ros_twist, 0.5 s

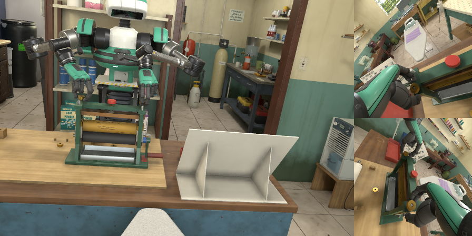R 547 -130 278, 0 -1 -100, 50 87 -1, 37, tips 15 21 124, 24 73 126, 7 73 125, -10 41 64, -21 39 58. L 545 121 280, 0 1 -100, -98 -22 0, 37, tips 15 -20 124, 23 -73 126, 6 -73 126, -10 -40 64, -21 -39 58. Base. Camera 1789 88 630, -94 14 -31, 11 99 12

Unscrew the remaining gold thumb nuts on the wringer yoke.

right_twist: {linear: {x: -0.001, y: 0.001, z: 0.003}, angular: {x: 0.02, y: -0.01, z: -1.95}}
right_gripper: {position: 0.028}
right_thumb: {thumb_x: 0.000, thumb_y: 0.010, thumb_z: 0.000}
right_index: {index_x: 0.000, index_y: -0.012, index_z: 0.000}
right_middle: {middle_x: 0.000, middle_y: -0.009, middle_z: 0.000}
right_ring: {ring_x: 0.000, ring_y: 0.000, ring_z: 0.002}
right_little: {little_x: 0.000, little_y: 0.000, little_z: 0.002}
left_twist: {linear: {x: -0.001, y: -0.001, z: 0.001}, angular: {x: 0.00, y: -0.01, z: -1.95}}
left_gripper: {position: 0.029}
left_thumb: {thumb_x: -0.001, thumb_y: -0.008, thumb_z: 0.002}
left_index: {index_x: 0.000, index_y: 0.010, index_z: 0.000}
left_middle: {middle_x: 0.000, middle_y: 0.012, middle_z: 0.000}
left_ring: {ring_x: 0.000, ring_y: -0.002, ring_z: 0.005}
left_little: {little_x: 0.000, little_y: 0.000, little_z: 0.002}
cmd_vel: {linear: {x: 0.000, y: 0.000}, angular: {z: 0.000}}
